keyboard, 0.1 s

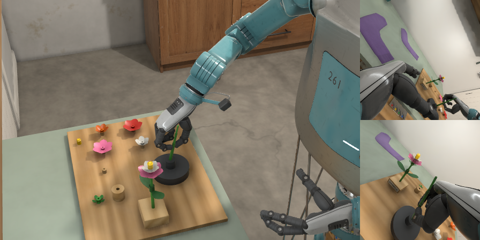R -31 814 923, -2 100 -5, -90 -4 -44, 0, tips 17 35 106, 19 54 108, 6 43 69. L 205 745 698, -68 -2 73, 68 -40 62, 96, tips 15 12 123, 21 -106 124, 4 -106 125. Camera 924, -1 62 79, 100 1 0

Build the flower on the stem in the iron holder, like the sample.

R> a1 w3 k3 l1
